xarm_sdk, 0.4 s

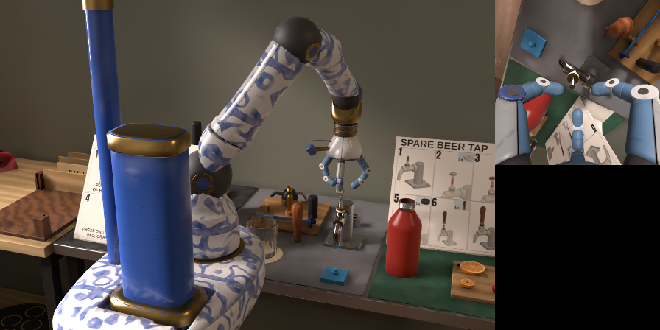R 423 -214 179, 0 0 -100, 100 8 0, 46, tips 0 -31 133, 27 16 133, -26 16 132. Base. Camera -1066 -548 786, 87 35 -34, 37 -93 -1
arm.set_servo_cartesian([423.5, -214.1, 179.2, -180.0, -0.1, 94.4])
arm.set_gripper_position(275)
arm.move_thumb(0.0, -31.1, 132.7)
arm.move_index(26.9, 15.5, 132.6)
arm.move_middle(-26.5, 15.7, 132.4)
base.move(0.0, 0.0, 0.0)

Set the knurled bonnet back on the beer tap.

arm.set_servo_cartesian([507.0, -214.5, 189.4, -179.6, 0.0, 100.0])
arm.set_gripper_position(281)
arm.move_index(27.5, 16.0, 132.6)
arm.move_middle(-27.0, 16.2, 132.4)
base.move(0.0, 0.1, 0.0)
